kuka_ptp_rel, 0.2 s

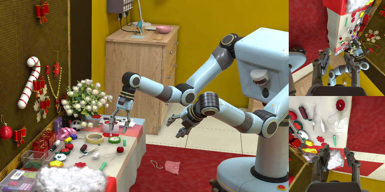R joints 65 6 71 10 -95 133, 749 -271 153, 34 8 -94, -69 70 -19, 44. L joints 70 -3 70 49 -106 60, 688 43 258, 2 -75 -66, 60 -52 61, 44. Torso joints 86. Camera 1718 1274 883, -56 -78 -30, -82 57 4

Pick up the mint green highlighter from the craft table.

R: PTP_REL {A1 0.85, A2 0.18, A3 2.47, A4 0.23, A5 -1.76, A6 0.34}
L: PTP_REL {A1 0.92, A2 -0.08, A3 2.35, A4 0.33, A5 -1.13, A6 1.39}
SET_torso({t1 -17.8})
